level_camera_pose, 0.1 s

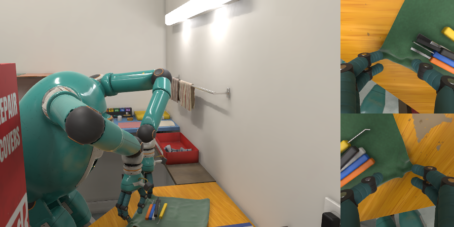R -128 536 1038, -1 100 0, -62 -1 -79, 46, tips 0 -32 145, 12 31 147, -12 30 146. L -93 537 1224, 0 100 0, 32 0 -95, 46, tips 0 32 145, 12 -31 147, -12 -31 147. Base. Camera 1276, 0 18 98, 100 0 0
R468634509499600500438499421046t500500500i500500500m500500500 L477634556500600500532500405046t500500500i500500500m500500500 B500500500

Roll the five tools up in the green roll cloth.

R467635510499600500451500413045t500499500i500501500 L476635556500600500517500401045
